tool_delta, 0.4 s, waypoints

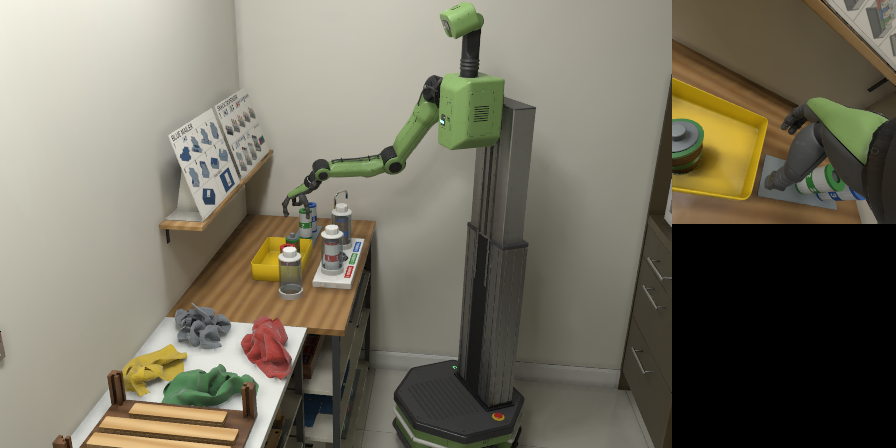R -163 967 2564, 0 100 0, -93 0 37, 78, tips 15 0 125, 24 92 126, 7 93 126, -10 41 65. Base. Camera 1141, 0 37 93, 100 1 0

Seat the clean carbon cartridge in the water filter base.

R360532503500500554501t500500500i500500500m500500500r500500500 B500500500
